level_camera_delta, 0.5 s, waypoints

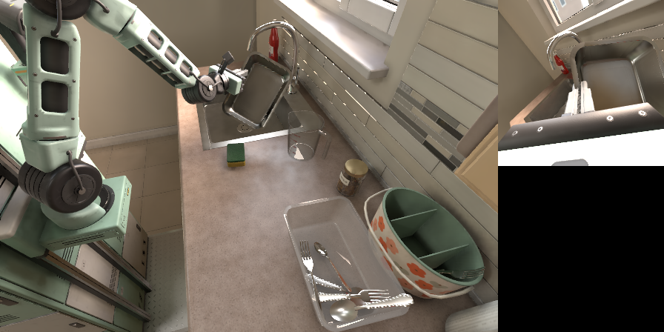R -36 385 796, 53 19 82, 80 19 -56, 3. Camera 1551, -3 73 68, 100 4 0

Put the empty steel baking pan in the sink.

R469592652445458486498
